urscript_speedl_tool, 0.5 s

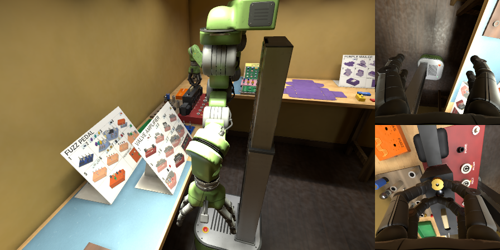R 33 534 1524, -2 100 -3, 89 0 -46, 17, tips 18 -16 145, 18 17 146, -18 5 141, -18 -5 141. L 31 518 338, 0 100 0, -98 0 18, 126, tips 18 74 147, 18 -74 147, -18 -74 147, -18 74 147. Base. Camera 722, -2 51 86, 100 4 0

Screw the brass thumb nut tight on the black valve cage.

speedl(in_tool([0.020, -0.032, 0.001, 0.07, -0.01, 2.10]), a=5) # right
rq_move(250) # right
set_thumb([0.000, -0.018, 0.009]) # right
set_index([0.000, 0.023, 0.015]) # right
set_middle([0.000, 0.020, 0.012]) # right
set_ring([0.000, -0.020, 0.012]) # right
speedl(in_tool([0.000, -0.001, 0.000, 0.00, 0.00, 0.00]), a=5) # left
rq_move(0) # left
set_thumb([0.000, 0.000, 0.000]) # left
set_index([0.000, 0.000, 0.000]) # left
set_middle([0.000, 0.000, 0.000]) # left
set_ring([0.000, 0.000, 0.000]) # left
set_base([0.000, 0.000, 0.000])
